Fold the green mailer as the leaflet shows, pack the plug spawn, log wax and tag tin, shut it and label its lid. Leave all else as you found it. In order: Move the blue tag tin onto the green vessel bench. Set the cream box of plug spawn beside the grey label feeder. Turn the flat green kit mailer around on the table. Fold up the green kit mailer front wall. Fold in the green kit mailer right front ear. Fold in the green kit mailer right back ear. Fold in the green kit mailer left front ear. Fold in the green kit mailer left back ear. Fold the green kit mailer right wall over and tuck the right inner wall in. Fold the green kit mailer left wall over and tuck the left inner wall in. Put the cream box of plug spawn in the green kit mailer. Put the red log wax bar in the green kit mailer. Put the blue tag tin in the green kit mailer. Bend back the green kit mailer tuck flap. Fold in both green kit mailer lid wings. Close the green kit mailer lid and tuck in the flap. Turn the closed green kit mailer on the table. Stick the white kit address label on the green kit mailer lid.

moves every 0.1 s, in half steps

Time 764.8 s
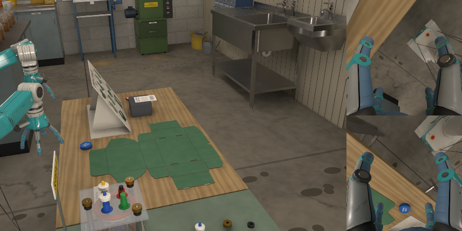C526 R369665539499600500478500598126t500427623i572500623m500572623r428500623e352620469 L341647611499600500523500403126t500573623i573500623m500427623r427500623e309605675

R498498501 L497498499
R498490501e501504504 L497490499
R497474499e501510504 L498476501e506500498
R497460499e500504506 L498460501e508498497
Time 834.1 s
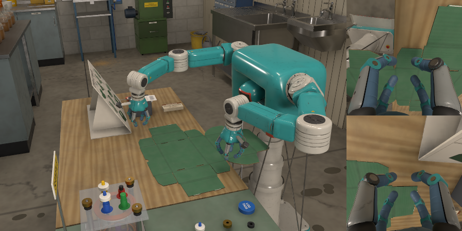C526 R455676606494598516540487591039t500473623i526500623m500526623r474500623e503619654 L548677531493599516461512409039t500526623i527500623m500473623r474500623e596621466

R500498500
hold
hold
hold
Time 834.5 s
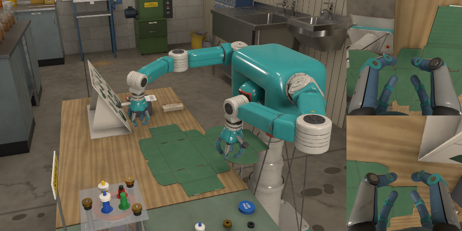C526 R455676606494598516539487591039t500474623i526500623m500526623r474500623e503619654 L548677531493599516461512409039t500526623i527500623m500473623r474500623e596621466

R545498472496526501500t500496500i504500500m500505500r496500500 L463496498497482492500t500504500i503500500m500497500r496500500e463504510
R591498443492552503500t500488500i513500500m500513500r488500500 L424494494497464486500t500512500i512500500m500488500r488500500e433508521
R607498431492560501500t500480500i521500500m500521500r480500500 L409492493496458482500t500520500i520500500m500480500r480500500
R608498433492560501500t500475500i526500500m500526500r474500500 L412494490496456482500t500520500i521500500m500479500r479500500
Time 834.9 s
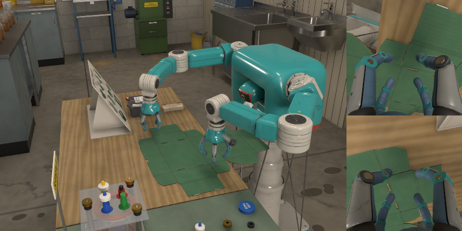C526 R472676594497599513569492572066t500460623i539500624m500539624r461500623e503620654 L533676530501599513486513402065t500540624i539500624m500461624r462500624e585622470

R608498433492562501500t500476500i526500500m500525500r474500500 L413492492497456484500
R608498433492562501500 L413492492497458484500
R606498432492562501500i510500499m500510499 L411494493497458484500
R606498432492562501500 L411494493495458485500
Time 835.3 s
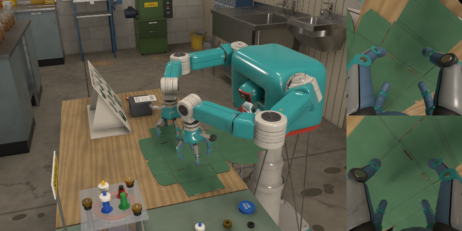C526 R495677578500600508594497535106t500440623i560500623m500560623r440500624e505621648 L513676528510599511519509402086t500549623i550500624m500450624r450500623e569624479

R606498434492562501500 L413492492495458485500
R604498434492560501500 L413492492497458484500
R602498435492558501500 L415494491497458484500
R596498440494556500500 L420494489495460487500
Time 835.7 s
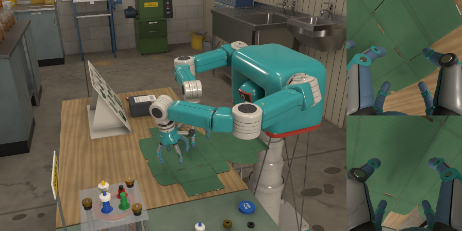C526 R518677564500600502600500492108t500440623i561500623m500561623r439500623e510623637 L495675526519597513549502413086t500549623i550500624m500450624r450500623e555623494

R565498461496538499500 L449494492497474491500
R526498485 L482496496
L497498499
hold
hold
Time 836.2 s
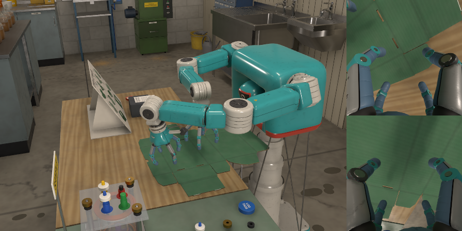C526 R523677560500600500598500481108t500440623i561500623m500561623r439500623e513623632 L490675526521597513555499417086t500549623i550500624m500450623r450500623e549622502

B500500493
B500500478
R501496502 B500500459
R501496504 L499496504 B500499445
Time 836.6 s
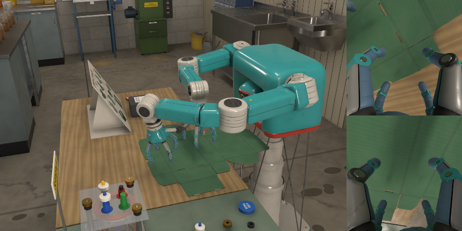C526 R521677563500600500597500477108t500440623i561500623m500561623r439500623e515623637 L487675530521597512552500415086t500549623i550500624m500450623r450500623e543622505

R499498503500502500500 B500497440
L499500503 B500495442
B500492450
L502498499 B500490464
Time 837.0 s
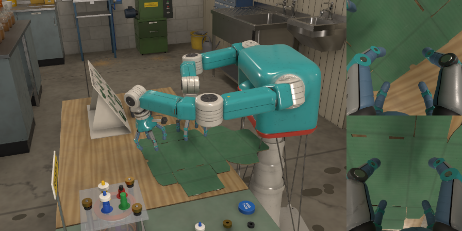C526 R513677579501600500591500458108t500440623i561500623m500561623r439500623e520623651 L473675553523597508535499406086t500549623i550500624m500450623r450500623e526622516

B500488482
L503496497
R506496498 L505494496501498502500
hold
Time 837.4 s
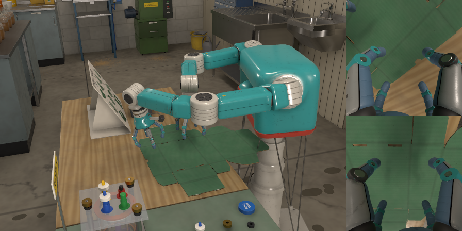C526 R513677581500600500589500455108t500440623i561500623m500561623r439500623e522623653 L472675556523597508533500405086t500549623i550500624m500450623r450500623e523622517

L502498499500500500500
hold
hold
hold
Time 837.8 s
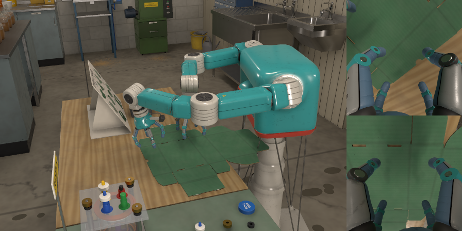C526 R513677581501600500589500455108t500440623i561500623m500561623r439500623e522623653 L472675556523597507532500405086t500549623i550500624m500450623r450500623e524622517

hold
hold
R500528506 L502520506498500505500 B500500500
R499556511 L503542509498500511500
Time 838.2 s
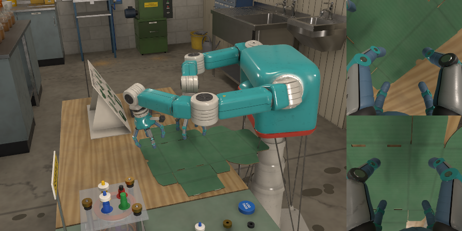C526 R513677581500600500589500455108t500440623i561500623m500561623r439500623e523624654 L472675556522597507532500405086t500549623i550500624m500450623r450500623e524623517

R499562511 L506552513496502514500
R498552505 L501552508496500514500
R497540503 L501552508497500510500
R503526501 L504540507497500510500
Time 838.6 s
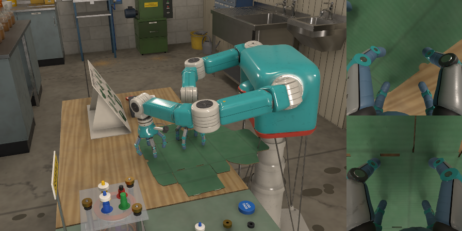C526 R513691583501600500589499455108t500440623i561500623m500561623r439500623e523631655 L473688559513599504532500405086t500549623i550500624m500450623r450500623e525628515

R504522501 L504532505
R502520499 L502524499
R500520500 L502514499
Ri499500501 L502508499
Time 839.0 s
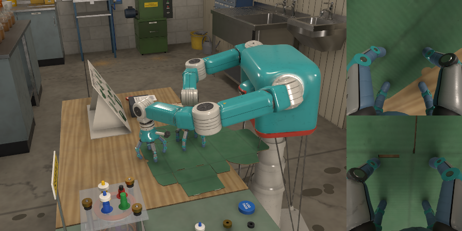C526 R513693583500600501589501455108t500439623i562500622m500561623r439500623e524632654 L473693560509600503532500405086t500549623i550500624m500450623r451500623e525631515

hold
hold
L511502502
Ri498500502m500499501 L521500505
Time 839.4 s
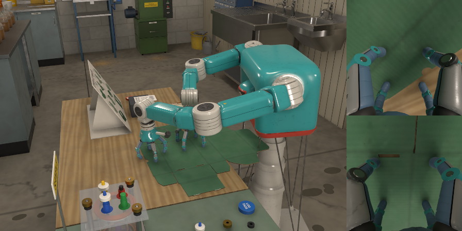C526 R513693583500600501589501455109t500439623i562500622m500561623r440500623e523632654 L474693560508600503532500405086t500549623i550500624m500450623r448500623e525631514

Rr499500500 L523500507
R501520502i497500502 L522500507501502497500
L519500506r504500501
Ri496500502 L518500504
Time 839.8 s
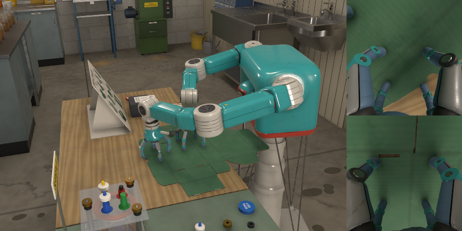C526 R513693583500600501589500455109t500439623i562500623m500561623r440500623e523632654 L478693561508600503531501405086t500549623i550500624m500450623r444500623e526631512

Rr498500500 L519500506r509500501
L519502506r510500501
L514500504501500496500r515500501
Ri495500502 L510496503500500494500r519500501
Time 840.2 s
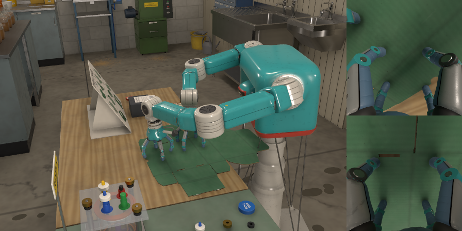C526 R513693583500600501589500455109t500439623i562500623m500561623r440500623e523632654 L480693562508600503531501405086t500549623i550500624m500450623r438500622e527631510

Rr497500500 L507494502502500493500r522500501
Rm500498500 L507494502502500493500r525500500
L507492502502500493500r527500500
Ri494500501 L508490504503502490500r529500499
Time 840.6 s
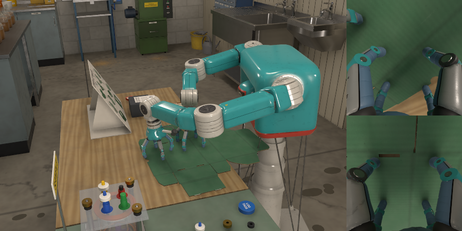C526 R513693583500600501589500455109t500439623i562500623m500561623r440500623e523632654 L480692562511599504532500405086t500549623i550500624m500450623r438500622e527630511

L506488504503502490500r531500498
Ri493500501 L504486505503500490500r533500498
R501520502498500501500i493500502r497500500 L503484503504500488500r534500497
L503484503504502488500r535500497
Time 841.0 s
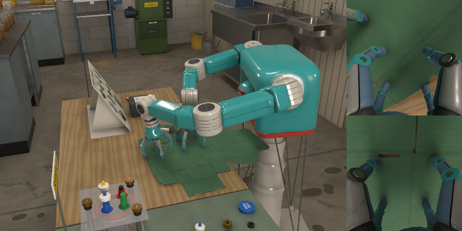C526 R513693583500600501590500456109t500439623i563500623m500561623r440500623e523632654 L479690561517598506532500405086t500549623i550500624m500450623r441500622e526630513

Ri492500502 L503482503504502488500r536500496
Rr497500500 L502480506506502485500r536500495
Ri491500502 L501478504507502483500r536500495
L504474505507502483500r536500494
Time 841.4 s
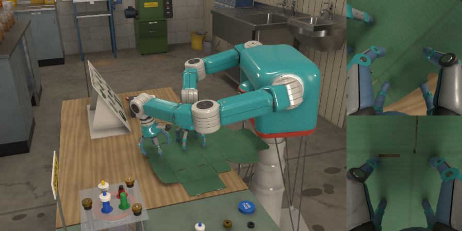C526 R513693583500600501590500456108t500439623i563500623m500561623r439500623e523632654 L478686561525597508532500405086t500550624i550500624m500450623r446500622e524628516

L509472508507502483500
Ri490500502 L516470509506502481500r534500494
L520470510507504483500
L523474511506504485500r534500494
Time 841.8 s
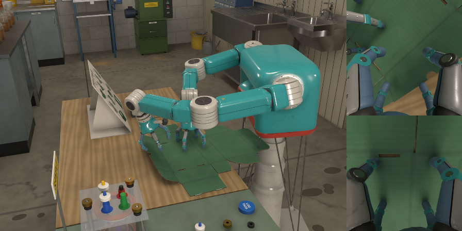C526 R513693583500600501590500456108t500439623i563500623m500561623r439500623e523632654 L479680561534593511532500405086t500550624i550500624m500450623r448500622e523626519

Ri489500502 L528476514506502485500r534500494
L530480513506502485500r534500494
L525490511
Ri488500502m500498501
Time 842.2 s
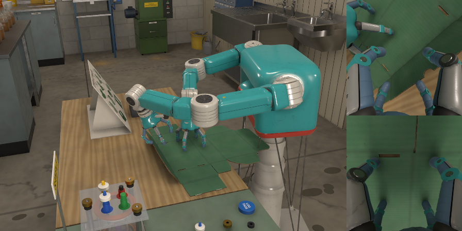C526 R513693583500600501590500456109t500439623i563500623m500561623r439500623e523632654 L482674562538592513532500405086t500550624i550500624m500450623r465500620e523624518

Ri488500503 L511510507r516500499
Lr491500505
Ri487500503r497500500 Lr475500506
Lr473500505
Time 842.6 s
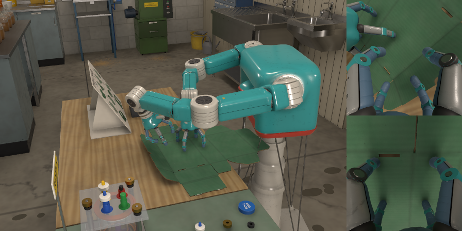C526 R513693583500600501590500456108t500439623i562500623m500561623r439500623e523632654 L483676563541590513531500405086t500550623i550500624m500450623r471500622e523626519

R499520503 Lr480500502
Ri486500502 L485498494496500512500r489500500
L468500488491500529500
L469508472491500524500
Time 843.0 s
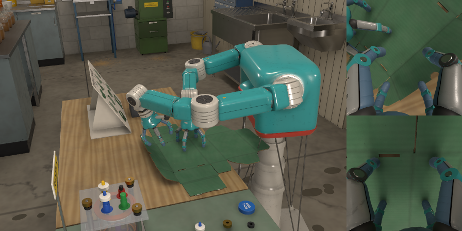C526 R513693583500600501590500456108t500439623i562500623m500561623r438500623e523632654 L480676562532594510531500405086t500550623i550500623m500450623r451500624e524624517

Ri486500502 L482518453498500507500
Ri486500502 L491528442502500495500
Ri485500502 L495532442504500492500
Rr499500500 L497538448503500490500
